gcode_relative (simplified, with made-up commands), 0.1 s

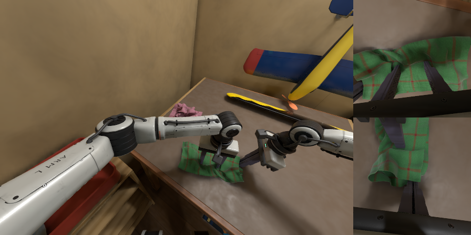R 378 -290 797, 8 29 -95, 93 -36 -3, 2. L 382 -147 794, 0 1 -100, 25 97 1, 59. Base. Head 0 45. Camera 151 0 1310, 71 0 -71, 0 -100 0

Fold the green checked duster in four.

T1 G91 G1 X-0.8 Y-3.3 Z-0.1 A-0.8 B0.4 C-0.1 S0.0
T2 G91 G1 X-0.8 Y-2.2 Z0.0 A0.0 B0.0 C0.0 S72.4
